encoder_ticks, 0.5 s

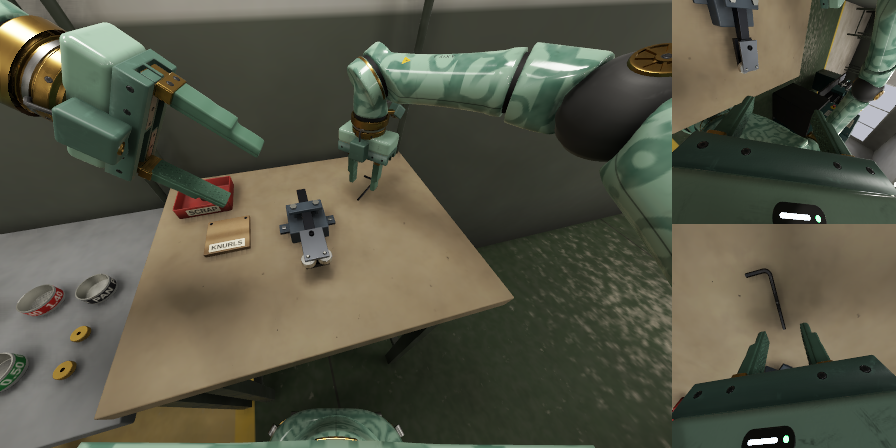R joints 115 10 -109 64 -101 98 -125, 603 -62 56, 0 -1 -100, -55 -83 1, 45. L joints 97 60 -53 127 -80 82 -132, 384 113 242, 1 -76 -65, 1 -65 76, 80. Torso joints 240. Base. Camera 186 0 390, 65 0 -76, 0 -100 0
3361,2156,810,2782,898,3161,626,45,3150,2735,1442,3496,1143,2982,551,80,240,0,0,2048

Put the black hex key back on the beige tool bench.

3470,2191,832,2869,924,3240,639,80,3150,2734,1442,3496,1143,2982,551,80,240,0,0,2048
